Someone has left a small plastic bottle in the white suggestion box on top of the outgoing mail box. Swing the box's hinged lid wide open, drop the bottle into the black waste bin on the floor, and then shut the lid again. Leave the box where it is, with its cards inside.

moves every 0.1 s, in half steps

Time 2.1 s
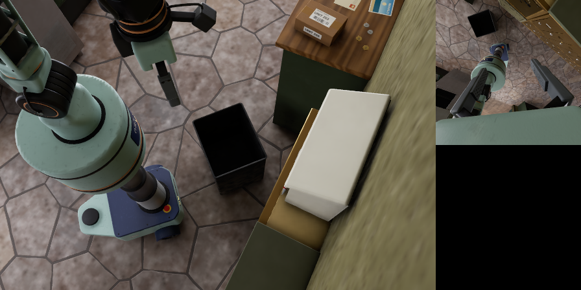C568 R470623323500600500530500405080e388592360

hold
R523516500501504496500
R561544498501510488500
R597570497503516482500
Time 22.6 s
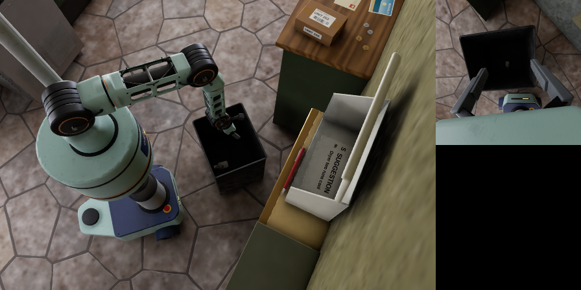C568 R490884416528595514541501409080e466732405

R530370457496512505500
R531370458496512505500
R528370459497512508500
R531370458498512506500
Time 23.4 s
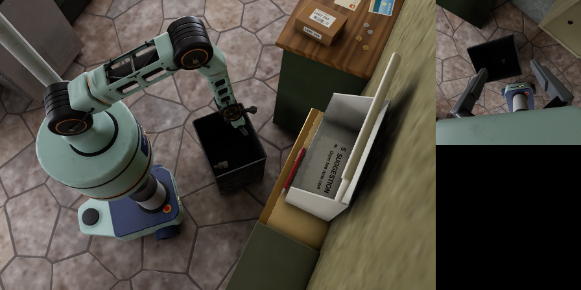C568 R500838401524597507528500404080e465688392

R528370453499514502500
R528370453497514500500
R525372454498514499500
R523372452498514499500
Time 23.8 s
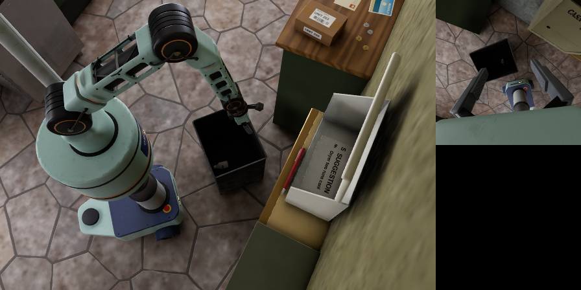C568 R505815393524597504520499402080e458668384

R522372451500514497500
R522370451498516496500
R522370451498516496500
R522370451498516496500
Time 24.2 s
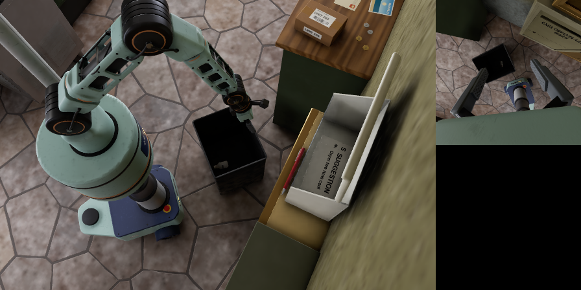C568 R508796385526597502512499401080e447652378

R520370447498516493500
R518370446499516492500
R517370448499516492500
R517370448499516492500
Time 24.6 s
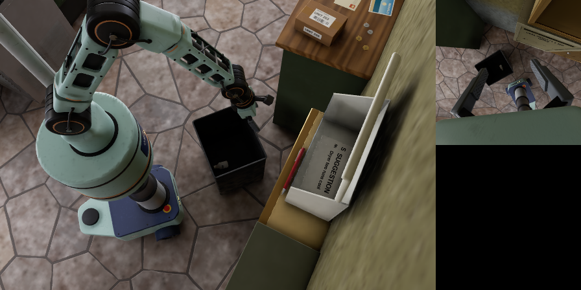C568 R511770375530595498501497400080e434639374

R518370446497516490500
R518370446497518490500
R517370448497518490500
R518370446500518490500
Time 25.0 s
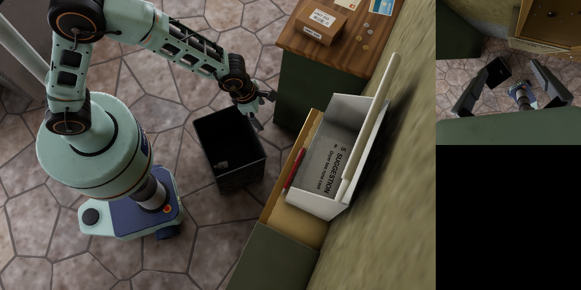C568 R514750367535594494491497400080e420631372

R517372443500516490500
R517370443498516489500
R516370445497516490500
R515370446497516490500
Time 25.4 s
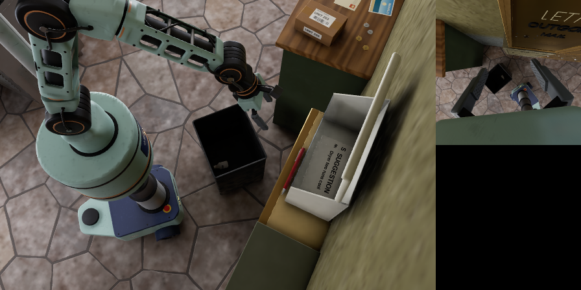C568 R517725356540591489480497402080e410626369

R516370445497518490500
R515370444498518489500
R516370445498518489500
R516370445500516490500
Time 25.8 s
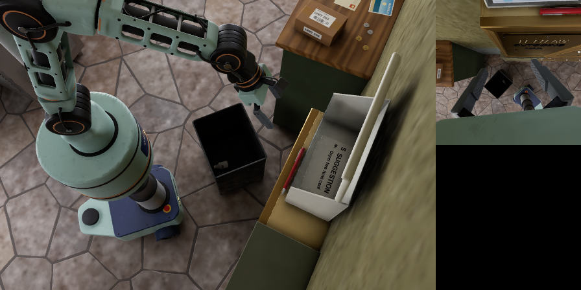C568 R520705348544589484471497404080e403623367

R516370445497516490500
R517370443498516489500
R519370444497516488500
R525368444495514484500
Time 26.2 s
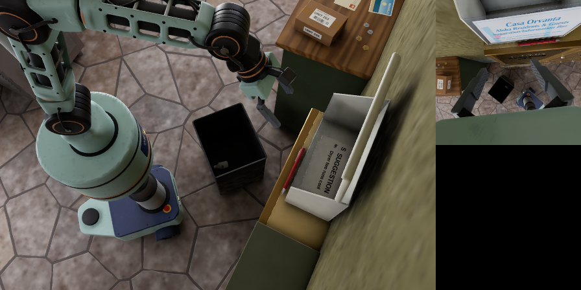C568 R523679337548585478461499408080e401623366

R530370443492512481500
R536370445490508477500
R539370444489506474500
R545370444487506470500
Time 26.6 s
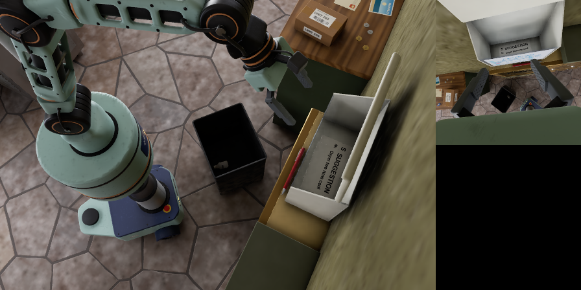C568 R529656327557577471455499411080e404624365

R550370443485504466500
R555370444482502464500
R552376447481500466500
R538412463486500475500
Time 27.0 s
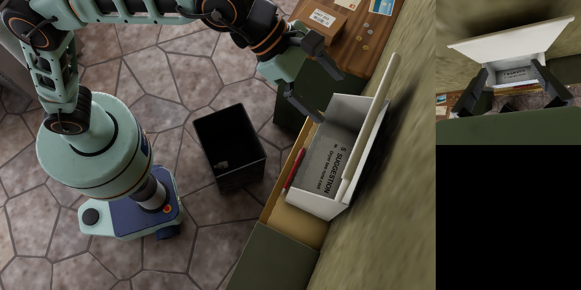C568 R538634317570561463453500412080e409625363

R520456480
hold
hold
hold
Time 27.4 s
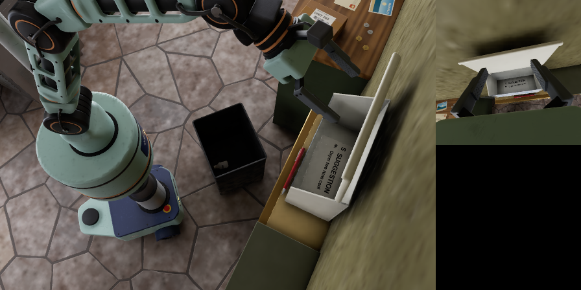C568 R540628315573556461453500412080e411626362

R528498486498500496500
R556496472496500492500
R577502460496500489500
R578510459496500489500
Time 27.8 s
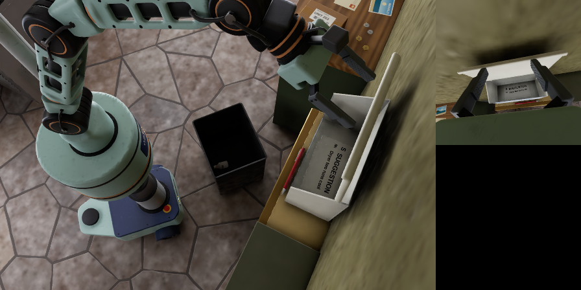C568 R546628312575554461453500412080e418630361

R560522467
R537530480
R508536496500500500500
R480534510504500505500
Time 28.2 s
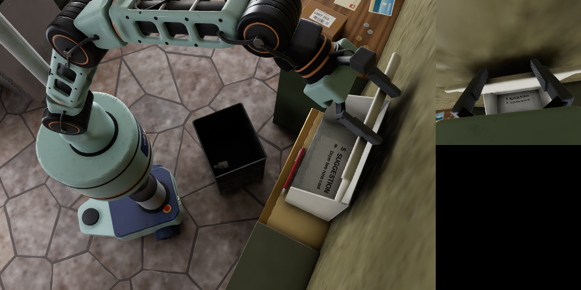C568 R556632307576550460453500412080e425633359

R450534527508500513500
R434542535512500521500
R426556539514500528500
R423568540518500533500
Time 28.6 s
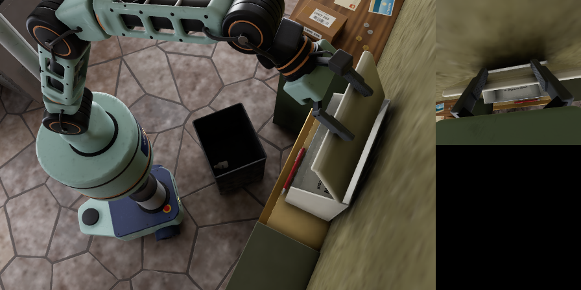C568 R546640312571560463453500412080e417629361

R429584535518500536500
R444596528518500536500
R467608518518500533500
R483608510516500529500
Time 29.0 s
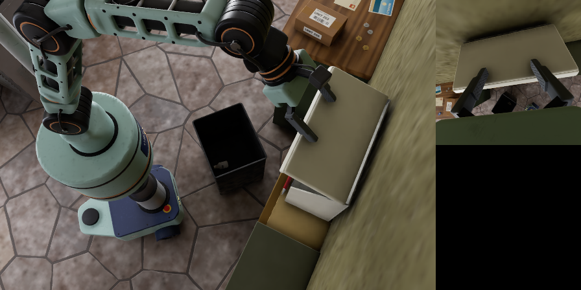C568 R536656317557577470453500412080e413627362

R497596500512500521500
R506578495506500515500
R512560494504500508500
R512548494
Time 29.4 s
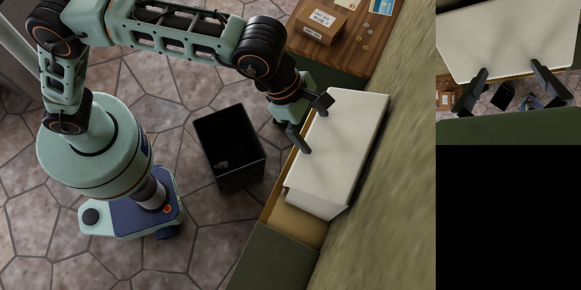C568 R537671317548584474453500412080e418629361

R509538494
R508534496
R509530494
R508528496
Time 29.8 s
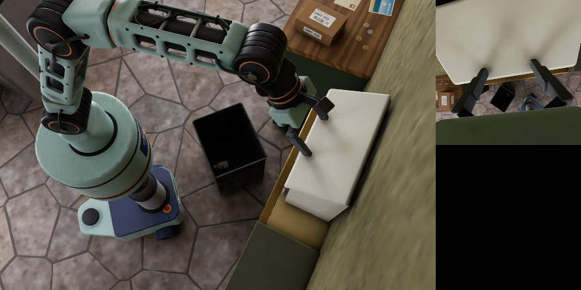C568 R537673317549583474453500411079e419630361

R501508498
R493482502
R481456508
R468428516
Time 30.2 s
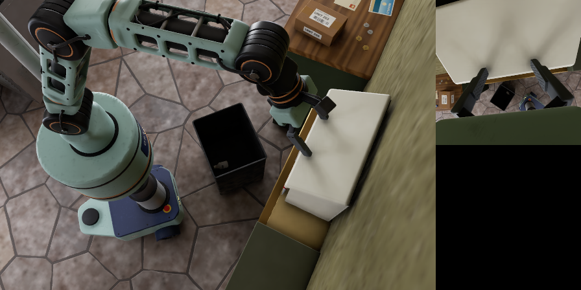C568 R537671317548584475453500412080e418629361

R455416524
R452416524
R452418524
R453422522
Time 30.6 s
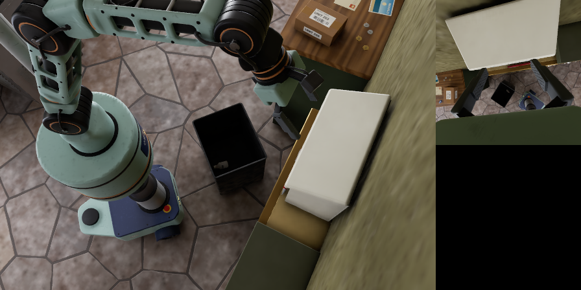C568 R529657321548584475453500412080e411626362

R464444518
hold
hold
hold
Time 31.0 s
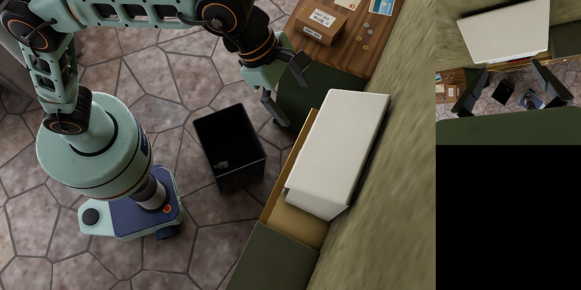C568 R524650323548584475453500412080e408625362

hold
hold
hold
hold
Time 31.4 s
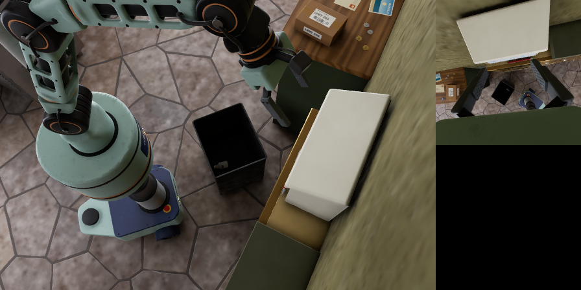C568 R524650323548584475453500412080e408625362

hold
hold
hold
hold
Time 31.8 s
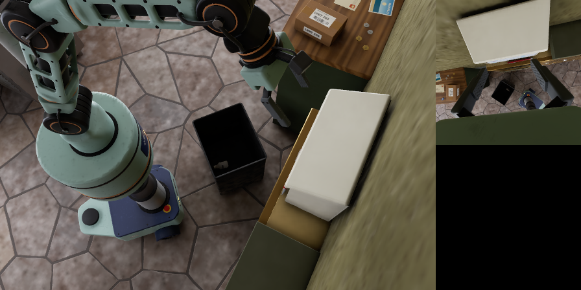C568 R524650323548584475453500412080e408625362

hold
hold
hold
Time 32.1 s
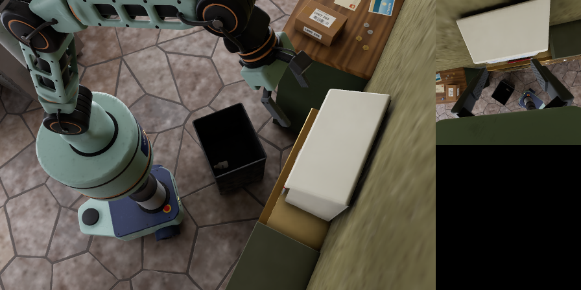C568 R524650323548584475453500412080e408625362

hold
hold
hold
hold
hold
hold
hold
hold
hold
hold
hold
hold
hold
hold
hold
hold
R500498500
done
